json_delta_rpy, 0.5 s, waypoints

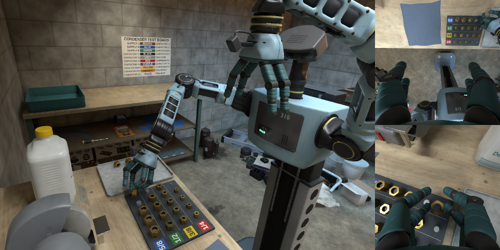R 631 -146 77, 60 22 -77, 34 -94 0, 21, tips 19 -19 131, 19 18 131, -19 20 132, -19 -21 132. L 443 158 452, 0 0 -100, 0 -100 0, 112, tips 19 66 131, 19 -66 131, -19 -66 131, -19 66 131. Base. Camera 819 489 581, -49 -78 -38, -86 52 5

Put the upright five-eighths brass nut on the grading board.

{"right": {"position": {"x": -1.0, "y": 33.3, "z": -14.0}, "rotation": {"roll": 0.4, "pitch": -0.3, "yaw": 10.0}, "thumb": {"thumb_x": 0.0, "thumb_y": -0.1, "thumb_z": 0.0}, "index": {"index_x": 0.0, "index_y": 0.3, "index_z": 0.6}, "middle": {"middle_x": 0.0, "middle_y": -3.8, "middle_z": -2.0}, "ring": {"ring_x": 0.0, "ring_y": 5.1, "ring_z": -2.1}}, "left": {"position": {"x": 0.4, "y": 0.6, "z": -0.1}}, "base": {"forward": 0.7, "left": 0.7, "turn_left": 0.0}}
